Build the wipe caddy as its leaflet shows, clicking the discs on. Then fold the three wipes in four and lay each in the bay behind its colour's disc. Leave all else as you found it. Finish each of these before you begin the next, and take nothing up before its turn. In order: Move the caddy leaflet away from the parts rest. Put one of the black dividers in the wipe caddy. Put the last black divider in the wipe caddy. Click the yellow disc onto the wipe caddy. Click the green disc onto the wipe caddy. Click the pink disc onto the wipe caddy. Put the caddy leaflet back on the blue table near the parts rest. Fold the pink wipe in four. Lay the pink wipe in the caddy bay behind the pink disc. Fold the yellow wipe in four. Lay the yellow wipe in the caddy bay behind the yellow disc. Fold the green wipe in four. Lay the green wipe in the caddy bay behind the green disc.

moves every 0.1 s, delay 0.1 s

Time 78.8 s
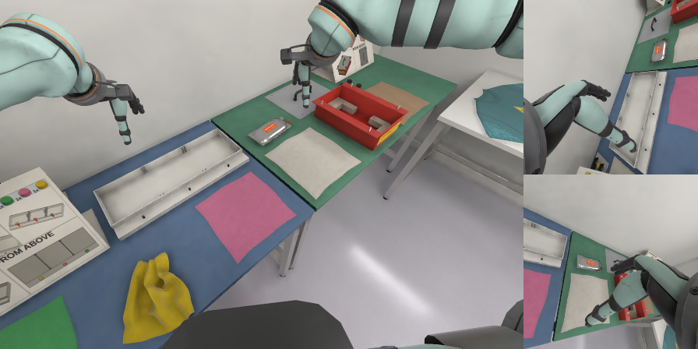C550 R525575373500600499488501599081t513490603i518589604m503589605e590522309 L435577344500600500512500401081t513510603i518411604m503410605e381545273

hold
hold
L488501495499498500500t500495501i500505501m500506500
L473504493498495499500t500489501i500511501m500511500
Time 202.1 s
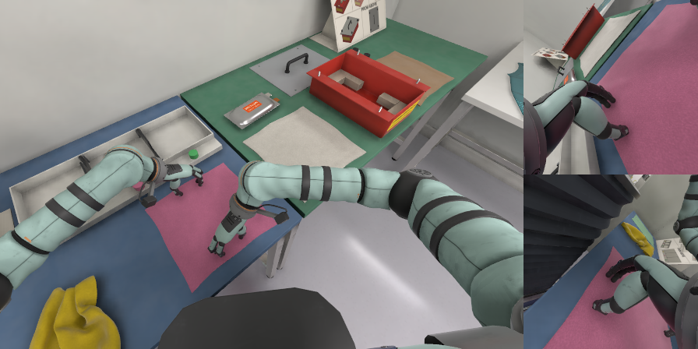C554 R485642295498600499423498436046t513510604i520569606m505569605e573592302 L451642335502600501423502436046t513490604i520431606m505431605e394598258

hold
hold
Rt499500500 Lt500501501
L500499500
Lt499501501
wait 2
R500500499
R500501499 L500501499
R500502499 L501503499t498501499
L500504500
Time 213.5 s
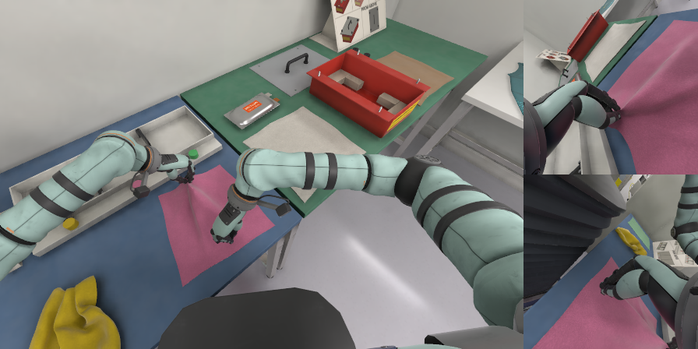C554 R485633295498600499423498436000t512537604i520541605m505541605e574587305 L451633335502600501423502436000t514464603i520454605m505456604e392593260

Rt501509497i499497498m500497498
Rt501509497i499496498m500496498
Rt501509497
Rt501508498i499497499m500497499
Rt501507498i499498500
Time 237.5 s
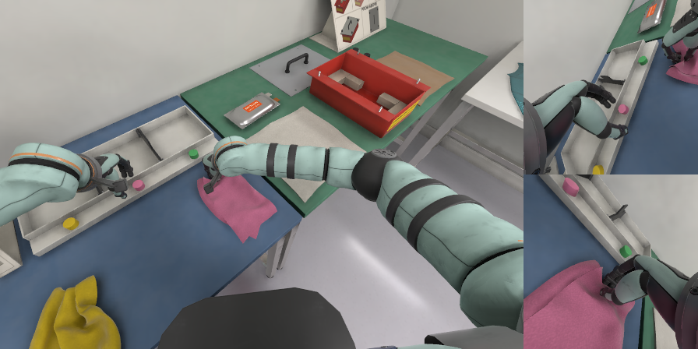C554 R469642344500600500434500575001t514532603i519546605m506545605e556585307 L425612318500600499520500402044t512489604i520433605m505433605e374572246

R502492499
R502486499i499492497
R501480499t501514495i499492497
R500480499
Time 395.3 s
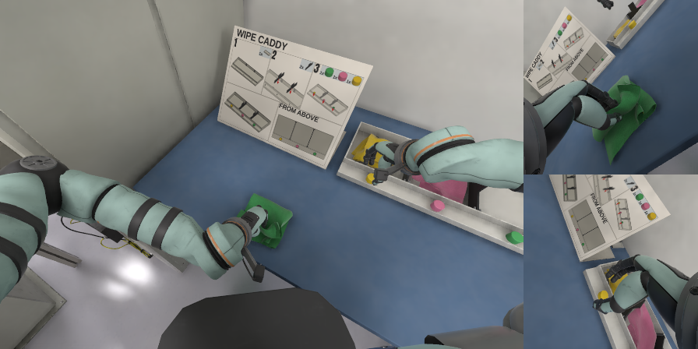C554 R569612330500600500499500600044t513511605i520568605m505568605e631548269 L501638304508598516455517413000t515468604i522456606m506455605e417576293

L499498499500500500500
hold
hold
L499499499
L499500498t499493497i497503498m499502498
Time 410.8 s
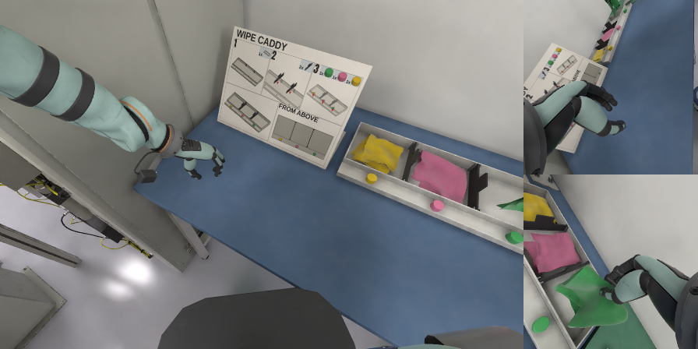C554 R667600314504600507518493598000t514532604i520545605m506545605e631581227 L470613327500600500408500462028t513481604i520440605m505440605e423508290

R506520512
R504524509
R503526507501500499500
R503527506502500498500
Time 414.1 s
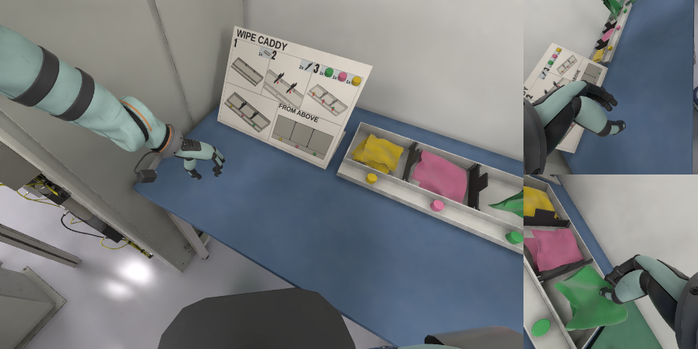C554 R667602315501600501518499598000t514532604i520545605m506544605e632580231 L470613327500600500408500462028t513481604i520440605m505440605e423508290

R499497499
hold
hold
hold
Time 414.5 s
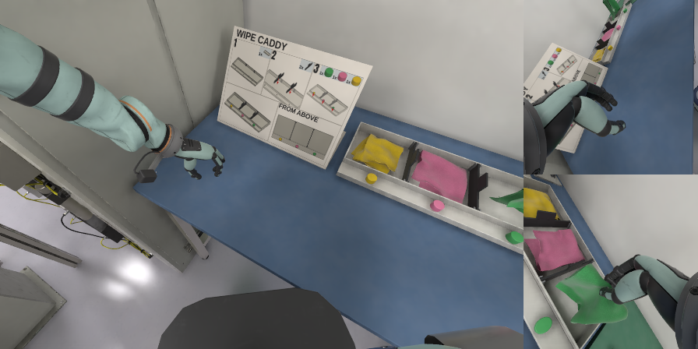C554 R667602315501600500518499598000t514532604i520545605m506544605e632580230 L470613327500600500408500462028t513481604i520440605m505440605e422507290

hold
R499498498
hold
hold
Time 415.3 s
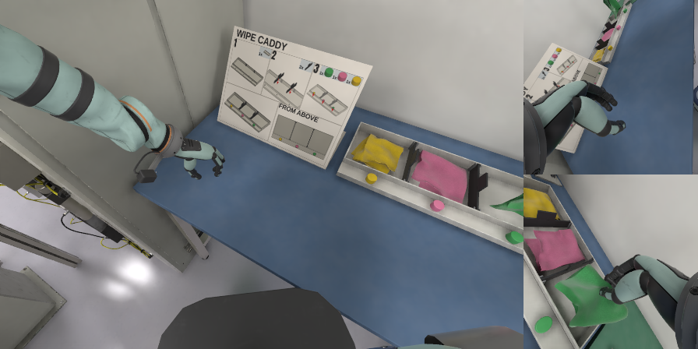C554 R667602315501600500518499598000t514532604i520545605m506544605e632580230 L470613327500600500408500462028t513481604i520440605m505440605e422507290

hold
hold
hold
hold
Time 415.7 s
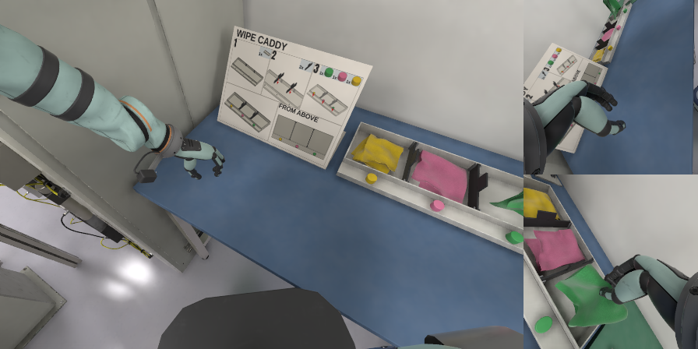C554 R667602315501600500518499598000t514532604i520545605m506544605e632580230 L470613327500600500408500462028t513481604i520440605m505440605e422507290

hold
hold
hold
hold
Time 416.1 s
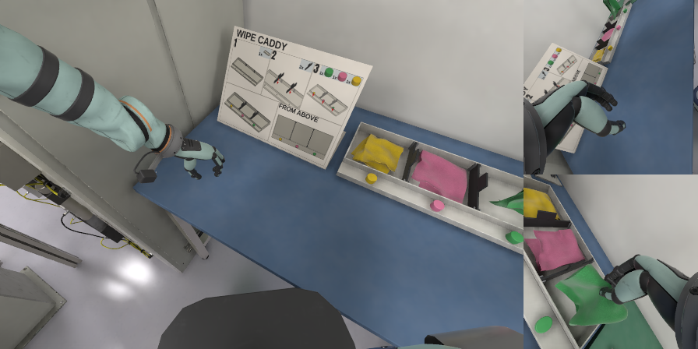C554 R667602315501600500518499598000t514532604i520545605m506544605e632580230 L470613327500600500408500462028t513481604i520440605m505440605e422507290

hold
hold
hold
hold
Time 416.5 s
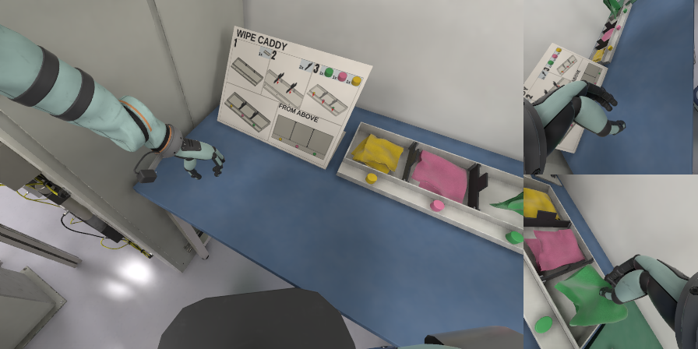C554 R667602315501600500518499598000t514532604i520545605m506544605e632580230 L470613327500600500408500462028t513481604i520440605m505440605e422507290

hold
hold
hold
hold
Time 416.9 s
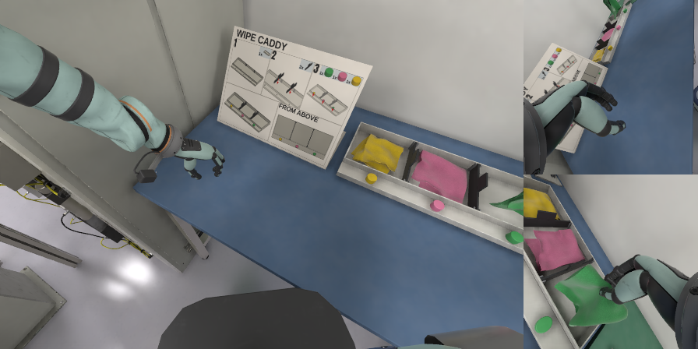C554 R667602315501600500518499598000t514532604i520545605m506544605e632580230 L470613327500600500408500462028t513481604i520440605m505440605e422507290

hold
hold
hold
hold
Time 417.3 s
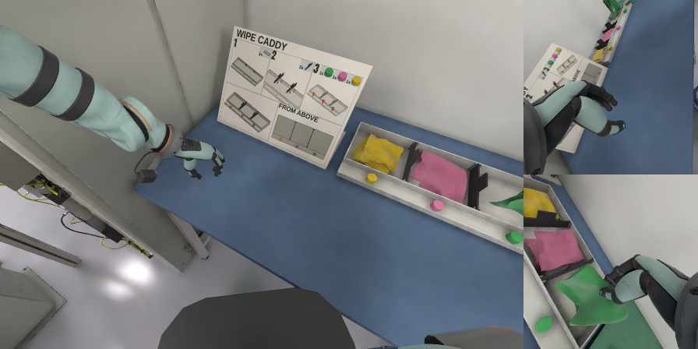C554 R667602315501600500518499598000t514532604i520545605m506544605e632580230 L470613327500600500408500462028t513481604i520440605m505440605e422507290

hold
hold
hold
R498506495
R497515493
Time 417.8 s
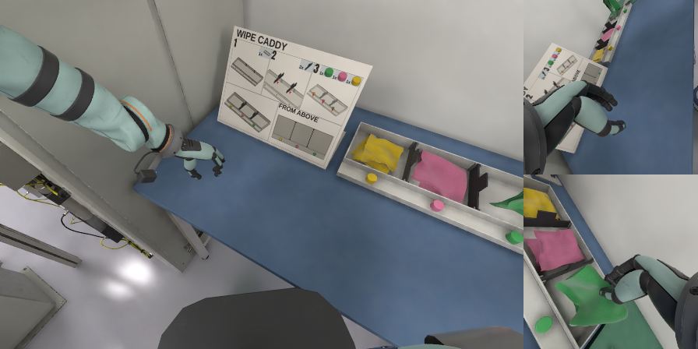C554 R667603315501600500518499598000t514532604i520545605m506544605e631581229 L470613327500600500408500462028t513481604i520440605m505440605e422507290

R500518500
R505518508
R507518514501500500500
R509517516502500498500
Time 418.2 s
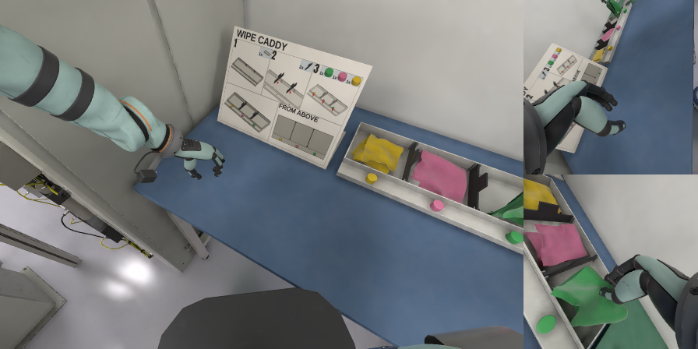C554 R668611317500600500518499598000t514532604i520545605m506544605e630585233 L470613327500600500408500462028t513481604i520440605m505440605e423508290

R509518517506500496500
R509519516509500494500
R509521515511500493500
R509521515511500493500
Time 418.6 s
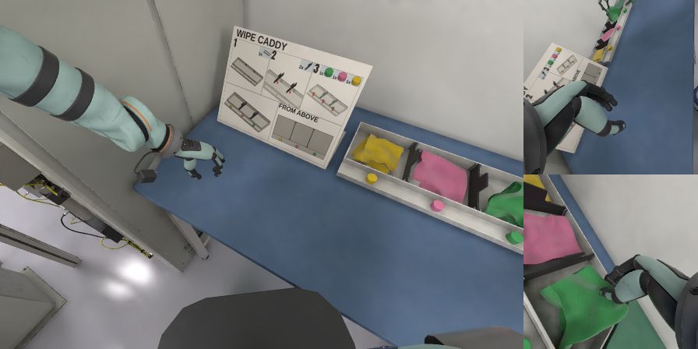C554 R673621324506599510517489598000t514532604i520545605m506544605e625592239 L470613327500600500408500462028t513481604i520440605m505440605e422507290

R507521514509500494500
R506520512507500496500
R506518510
R505517508
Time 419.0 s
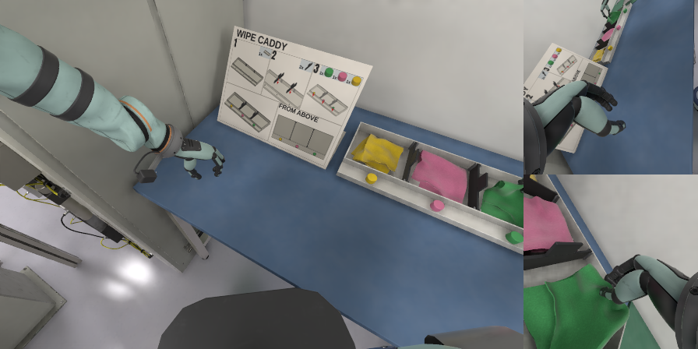C554 R677631331512597522516476596000t514532604i520545605m506544605e621597245 L470613327500600500408500462028t513481604i520440605m505440605e422507290

R504514507501501499500
R503511505
R501506502500500499500
hold
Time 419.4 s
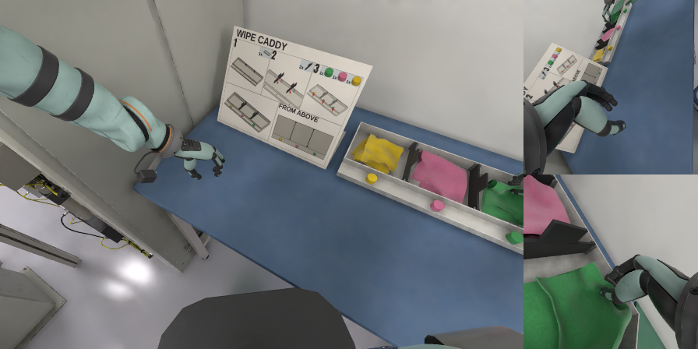C554 R679637334513597523516475596000t514532604i520545605m506544605e620598250 L470613327500600500408500462028t513481604i520440605m505440605e422507290

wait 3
Rt501514495
Rt500506497i500499499m499500498
Rt499491500i501512500m500513500
Rt499480501i500520501m500518500
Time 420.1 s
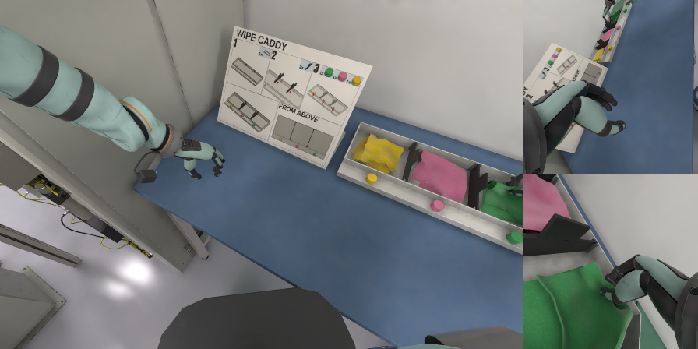C554 R679638334513597522516476596000t514533604i520546605m505546605e620598250 L470613327500600500408500462028t513481604i520440605m505440605e422507290

Rt499477501i500519500m500517500
Rt499484501i500514500m500514500
Ri500506499
Rt500498500
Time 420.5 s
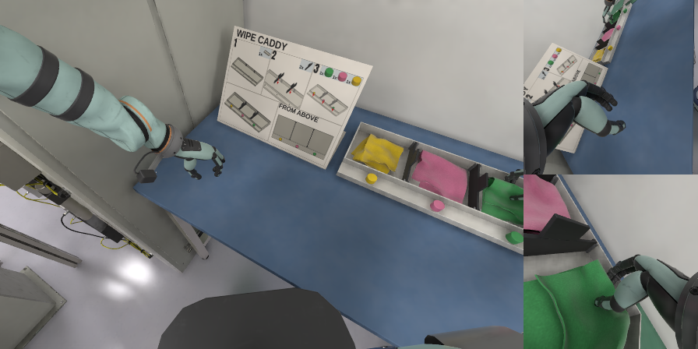C554 R679638334513597522516476596042t512511605i520567605m505566605e620598250 L470613327500600500408500462028t513481604i520440605m505440605e422507290

hold
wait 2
R499499499
R498499498
R497499496
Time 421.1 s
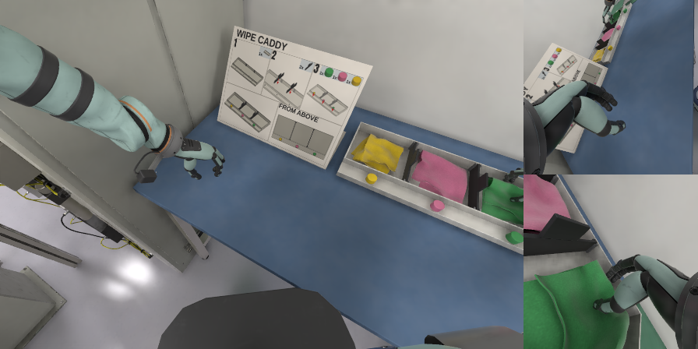C554 R679638334513597522516476596044t512511605i520567605m506568605e620598250 L470613327500600500408500462028t513481604i520440605m505440605e422507290

R497499495
R497498494
R497495494
R496485495
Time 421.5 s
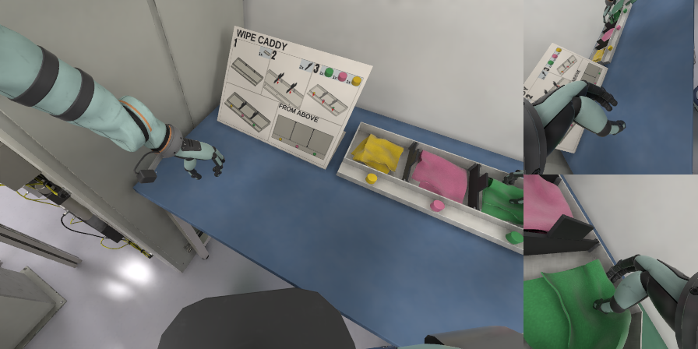C554 R677637332514597522516476596044t512511605i520567605m506568605e620599247 L470613327500600500408500462028t513481604i520440605m505440605e422507290

R497476495e503498493
R496470494
R493469490499500501500
R487471479497501503500
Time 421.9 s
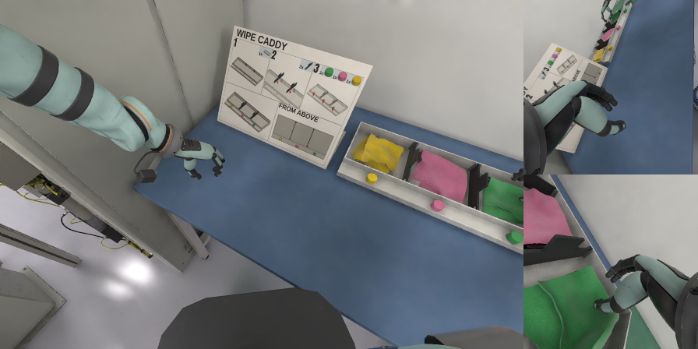C554 R676626329513597522516476596044t513511605i520567605m506568605e622597241 L470612327500600500408500462028t513481604i520440605m505440605e422507290

R481475467495502504500
R477478461494502504500
R475479460493502505500
R475480460493502505500e500488463
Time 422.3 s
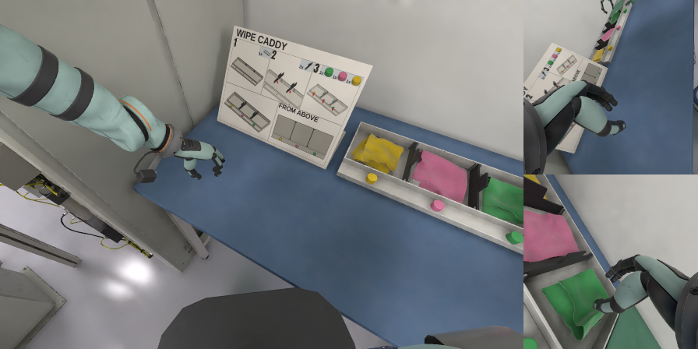C554 R666616314509599513521486597044t513511605i520567605m506568605e624593224 L470612327500600500408500462028t513481604i520440605m505440605e422507290

R476481460493502505500e499487465
R477483462493502505500
R480485467494502505500
R485487475496501504500
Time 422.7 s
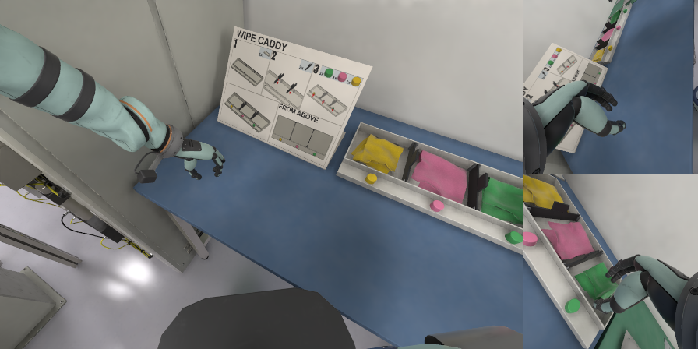C554 R657610298503600503525496597044t513511605i520567605m506568605e623588209 L470613327500600500408500462028t513481604i520440605m505440605e423508290

R490491483497501503500
R495495491
hold
hold
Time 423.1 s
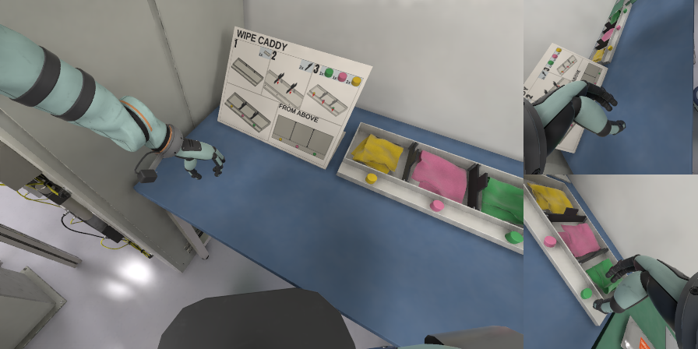C554 R654608293501600500526499597044t513511605i520567605m506568605e623585205 L470613327500600500408500462028t513481604i520440605m505440605e423508290

hold
hold
R507503506500504500500
R517509515500508500500
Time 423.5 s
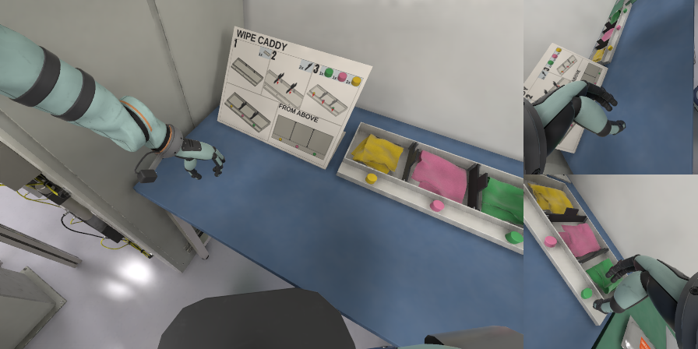C554 R655608294500600500526500596044t513511605i520567605m506568605e624585207 L470613327500600500408500462028t513481604i520440605m505440605e423508290

R525513523500512500500
R530516529500514500500e507509536
R533518530500516499500
R532519530501516499500
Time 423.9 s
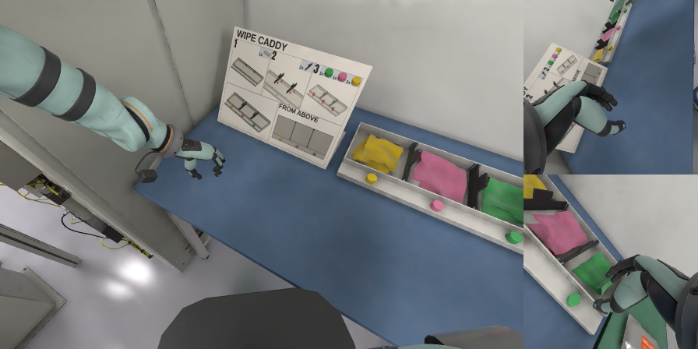C554 R666615305499600499544501590044t513511605i520567605m506568605e627588222 L470613327500600500408500462028t513481604i520440605m505440605e423508290

R526521525501512499500
R520524519501509498500
R513526514
R508527508500502499500
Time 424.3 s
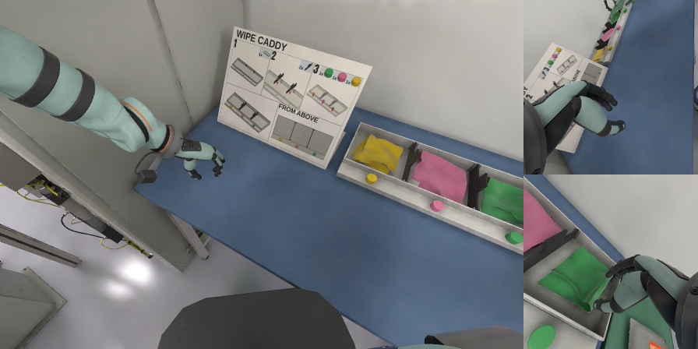C554 R678628316500600500558500581044t513511605i520567605m506568605e626591234 L470613327500600500408500462028t513481604i520440605m505440605e422508290

R505524503
R504520500
R504516498
R503511497
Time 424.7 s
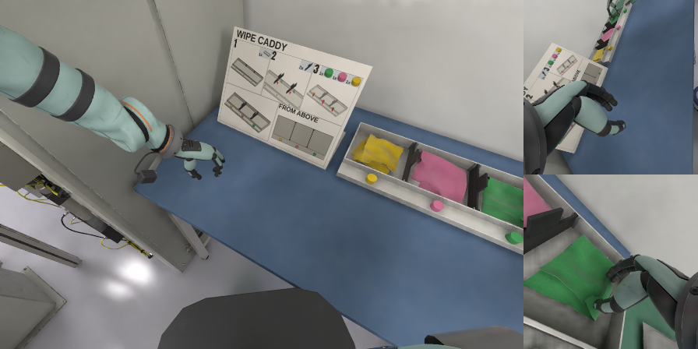C554 R680637317500600500559500581044t513511605i520567605m506568605e625594238 L470613327500600500408500462028t513481604i520440605m505440605e422508290

R502506497
R501499498
R499486497
R496474496
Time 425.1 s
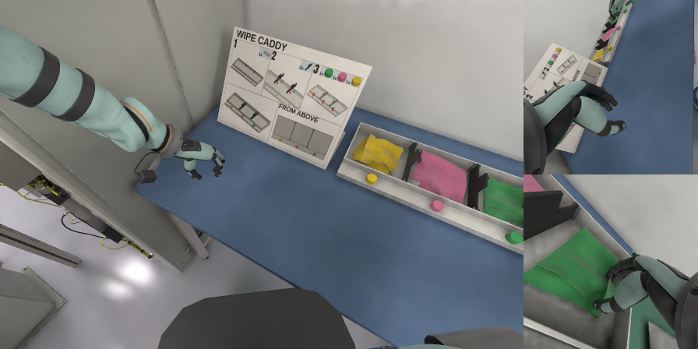C554 R681637316500600500559500581044t513511605i520567605m506568605e625594237 L470613327500600500408500462028t513481604i520440605m505440605e422508290

R492464493500499500500
R487460489500496500500
R478464482500492500500
R471469475500489500500e499495467
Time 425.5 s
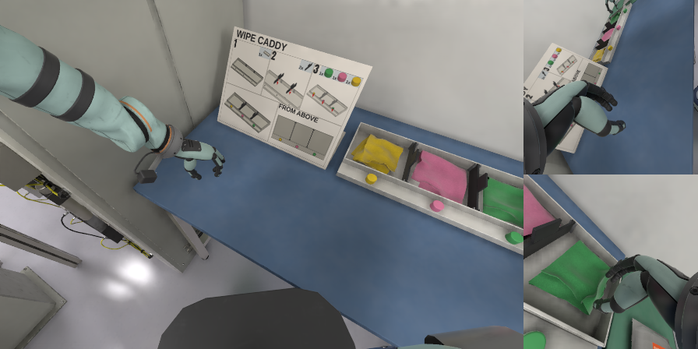C554 R677624313501600500555499583044t513511605i520567605m506568605e627589228 L470613327500600500408500462028t513481604i520440605m505440605e422508290

R467473471500486501500
R465476469500485501500
R467478471500486501500
R471480474500488501500
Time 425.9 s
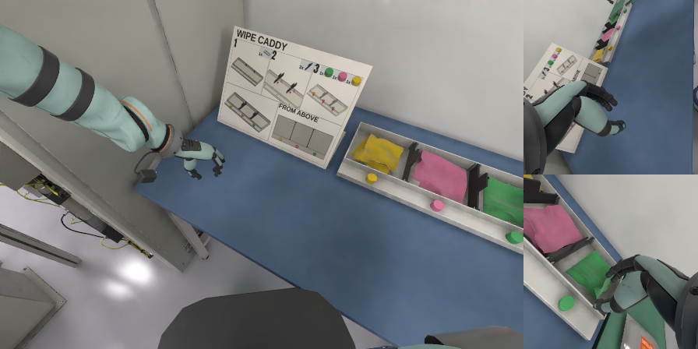C554 R661612299502600501535499594044t513511605i520567605m506568605e625586212 L470613327500600500408500462028t513481604i520440605m505440605e423508290

R478485481499491501500
R485490487499493501500
R492495493
hold
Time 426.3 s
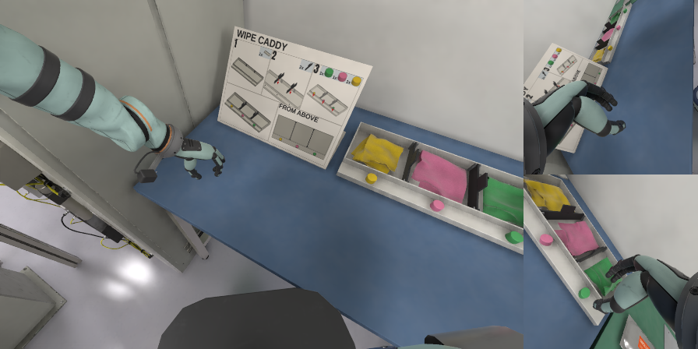C554 R654608293501600500526500597044t513511605i520567605m506568605e624584205 L470613327500600500408500462028t513481604i520440605m505440605e423508290

hold
hold
hold
hold
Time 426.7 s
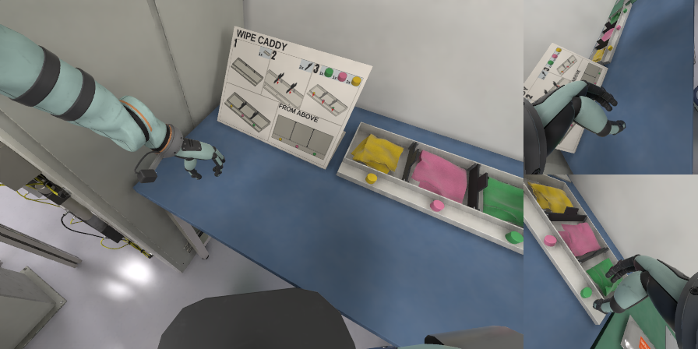C554 R654608293501600500526500597044t513511605i520567605m506568605e623584205 L470613327500600500408500462028t513481604i520440605m505440605e423508290

hold
hold
hold
hold
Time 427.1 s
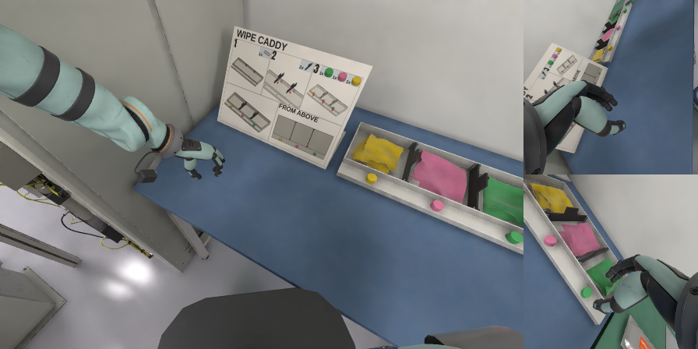C554 R654608293501600500526500597044t513511605i520567605m506568605e624584205 L470613327500600500408500462028t513481604i520440605m505440605e423508290

hold
hold
hold
hold
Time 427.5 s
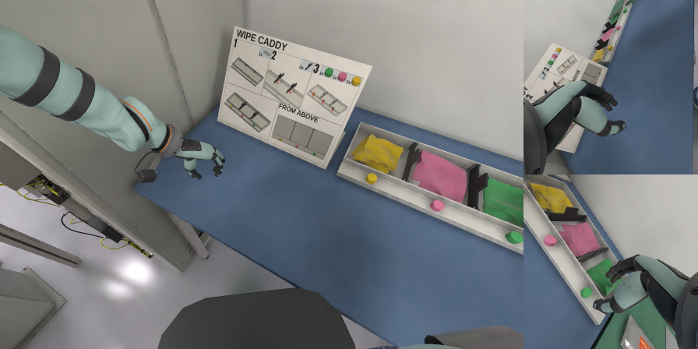C554 R654608293501600500526500597044t513511605i520567605m506568605e623584205 L470613327500600500408500462028t513481604i520440605m505440605e423508290

done
